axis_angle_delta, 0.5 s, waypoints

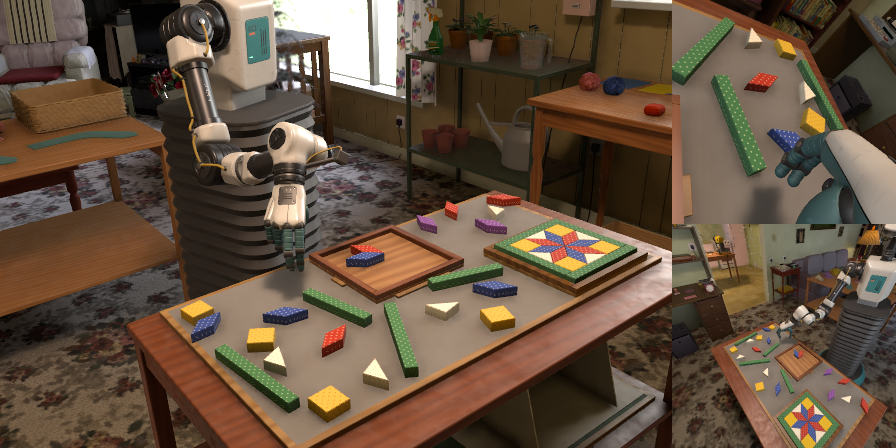R 524 -417 79, 0 0 -100, 52 -85 0, 55, tips 15 12 124, 24 82 125, 7 81 125, -10 40 66, -22 39 60. Base. Camera 1291 -1285 656, -56 72 -41, 80 59 -5

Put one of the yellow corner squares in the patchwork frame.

position: -7.5 -15.7 -1.0; rotation: 0.00 0.00 -1.00 35.0; gripper: 5.5; thumb: 0.0 0.0 0.0; index: 0.0 0.0 0.0; middle: 0.0 0.0 0.0; ring: 0.0 0.0 -0.1; little: 0.0 0.0 0.0
base: 0.0 0.0 0.0
